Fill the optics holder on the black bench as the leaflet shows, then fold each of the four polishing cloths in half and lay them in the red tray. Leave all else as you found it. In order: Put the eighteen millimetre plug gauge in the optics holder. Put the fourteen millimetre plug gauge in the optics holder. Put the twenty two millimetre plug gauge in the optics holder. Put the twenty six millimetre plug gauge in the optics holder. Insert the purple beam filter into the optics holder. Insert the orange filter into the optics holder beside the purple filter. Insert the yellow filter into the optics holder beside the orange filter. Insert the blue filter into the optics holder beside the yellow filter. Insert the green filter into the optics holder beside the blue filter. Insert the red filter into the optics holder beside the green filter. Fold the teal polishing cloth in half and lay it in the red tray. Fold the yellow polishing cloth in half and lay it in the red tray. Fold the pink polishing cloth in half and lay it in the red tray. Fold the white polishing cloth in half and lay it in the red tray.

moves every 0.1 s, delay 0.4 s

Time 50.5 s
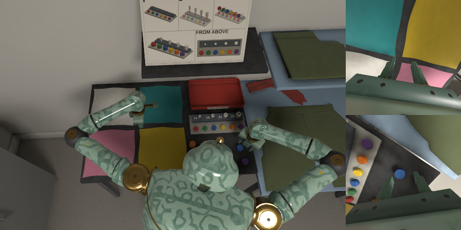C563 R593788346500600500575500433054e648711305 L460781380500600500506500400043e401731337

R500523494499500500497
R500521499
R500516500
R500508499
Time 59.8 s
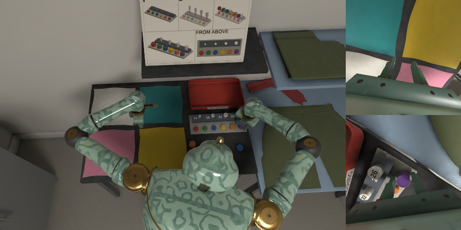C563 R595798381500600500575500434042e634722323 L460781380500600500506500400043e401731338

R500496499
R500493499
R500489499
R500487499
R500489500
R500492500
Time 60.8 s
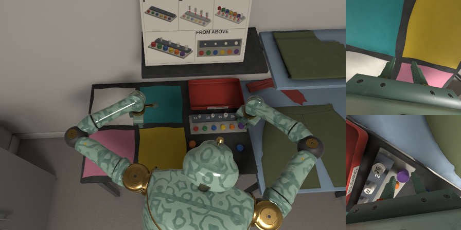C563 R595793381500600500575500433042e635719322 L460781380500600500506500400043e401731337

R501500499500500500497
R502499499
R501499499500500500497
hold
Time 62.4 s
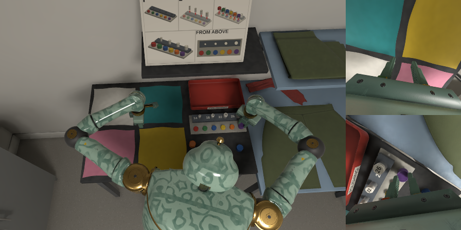C563 R595792381500600500575500433025e635718322 L460781380500600500506500400043e401731337

R500502499
R500502500
hold
hold
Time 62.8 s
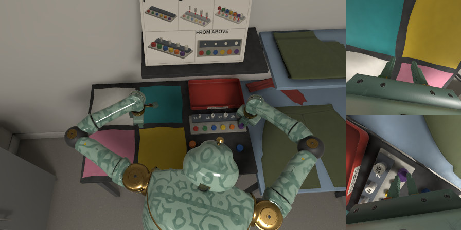C563 R595792381500600500575500433019e634718322 L460781380500600500506500400043e401731337

hold
R500501500
R500502500
R500503500
R500504499
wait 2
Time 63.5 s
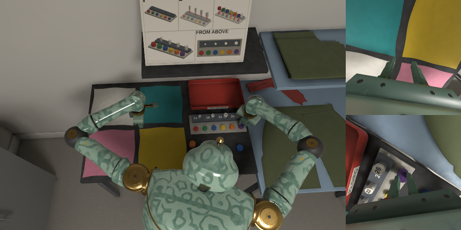C563 R595793381500600500575500433019e634719322 L460781380500600500506500400043e401731337

R500502500
hold
hold
R500503500
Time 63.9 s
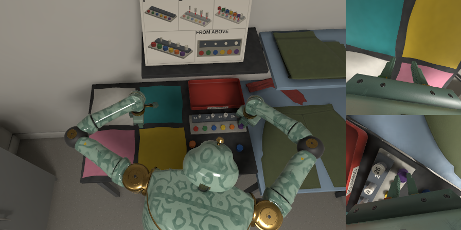C563 R595794381500600500575500433019e634719323 L460781380500600500506500400043e401731337

R500504500
R500505500
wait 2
R500503499
hold
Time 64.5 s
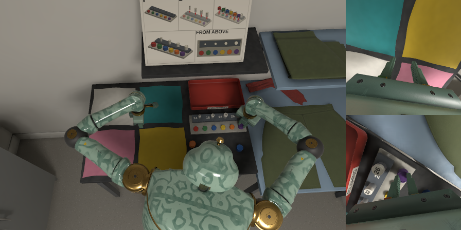C563 R595794381500600500575500433019e634719323 L460781380500600500506500400043e401731337

hold
R500503500
R500504500
R500505500
hold
R500504500
hold
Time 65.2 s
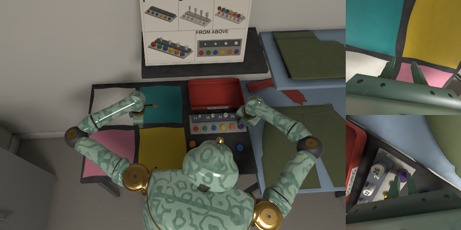C563 R595795381500600500575500433019e634720323 L460781380500600500506500400043e401731337

hold
R500504500
R500505500
R500506499
R500507499
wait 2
R500508500
R500509500
R500510500
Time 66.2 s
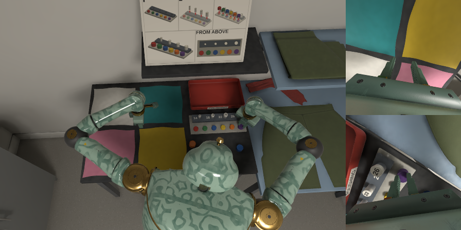C563 R595795381500600500575500433019e634720323 L460781379500600500506500400043e401731337

R500511500
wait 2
R500506499
R500501499500500500525
R500498499
R500497500
hold
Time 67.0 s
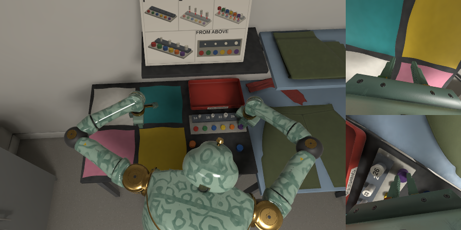C563 R595795381500600500575500433019e634720323 L460781379500600501506501400043e401731338

hold
hold
R500503500
R500507499
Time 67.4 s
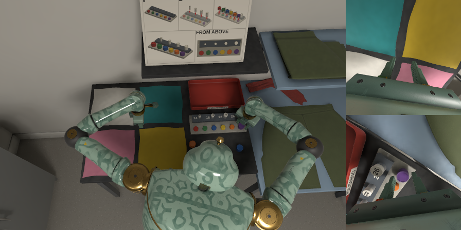C563 R595795381500600500575500433044e634720323 L460781380500600500506500400043e401731337

R500510499
R500509499
R500506500
hold
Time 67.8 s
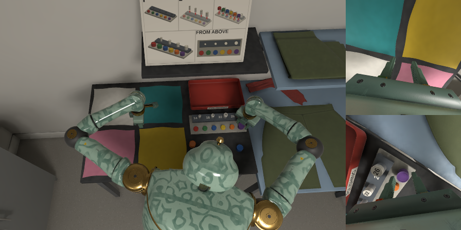C563 R595795381500600500575500433044e634720323 L460781380500600500506500400043e401731337

hold
R500499499
R500499499500500500497
hold
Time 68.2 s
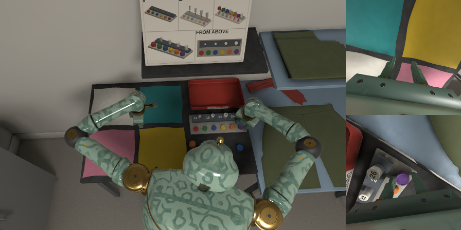C563 R595799381500600500575500433044e634722323 L460781380500600500506500400043e401731337

R500500500500500500497
hold
R500499499500500500497
R500499499
R500499499500500500497
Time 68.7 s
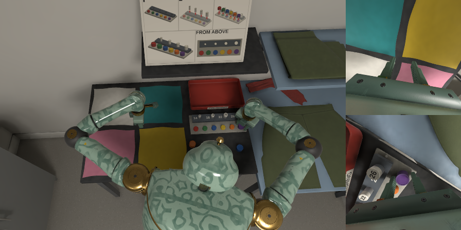C563 R595799381500600500575500433041e634722323 L460781380500600500506500400043e401731337

hold
hold
hold
hold
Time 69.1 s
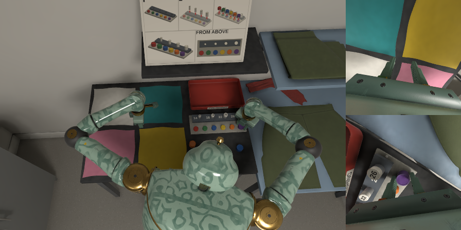C563 R595799381500600500575500433035e634722323 L460781380500600500506500400043e401731337

hold
hold
R500498499
R500497499
hold
hold
R501497499500500500509
R501498499
R500500499
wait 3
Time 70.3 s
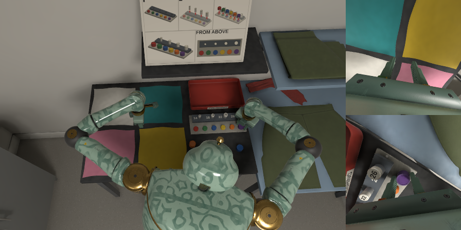C563 R595798381500600500575500433043e634722323 L460781380500600500506500400043e401731337

R500499499
hold
hold
R500491499
R500484499
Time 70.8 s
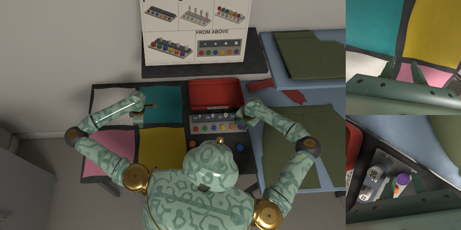C563 R595798381500600500575500433043e634722323 L460781380500600500506500400043e401731337

R497483499
R494487497500500500503
R485490494
R475494491500500500504
R464496487
